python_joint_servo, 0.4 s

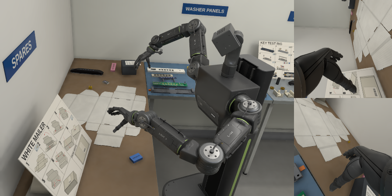R joints 34 134 -81 95 -5 40 100, 215 -645 938, 0 0 -100, 100 0 0, 81, tips 13 -10 103, 18 89 104, 3 90 105, -11 90 102, -24 88 86. L joints 74 29 -75 97 64 -28 -35, 596 -61 965, 71 -30 -64, 13 94 -30, 81, tips 13 10 103, 18 -89 104, 3 -90 105, -11 -90 102, -24 -88 86. Torso joints 637. Base. Camera 894 913 1709, -37 -78 -51, -92 38 8
right.servo_j([0.592, 2.342, -1.418, 1.650, -0.087, 0.695, 1.744])
right.gripper.move(0.081)
right.move_thumb(0.013, -0.010, 0.103)
right.move_index(0.018, 0.089, 0.104)
right.move_middle(0.003, 0.090, 0.105)
right.move_ring(-0.011, 0.090, 0.102)
right.move_little(-0.024, 0.088, 0.086)
left.servo_j([1.288, 0.510, -1.315, 1.691, 1.117, -0.484, -0.617])
left.gripper.move(0.081)
left.move_thumb(0.013, 0.010, 0.103)
left.move_index(0.018, -0.089, 0.104)
left.move_middle(0.003, -0.090, 0.105)
left.move_ring(-0.011, -0.090, 0.102)
left.move_little(-0.024, -0.088, 0.086)
torso.move(0.637)
base.move(0.000, 0.000, 0.000)

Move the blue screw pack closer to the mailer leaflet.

right.servo_j([0.591, 2.340, -1.418, 1.649, -0.087, 0.694, 1.744])
left.servo_j([1.182, 0.621, -1.184, 1.795, 1.291, -1.012, -0.289])
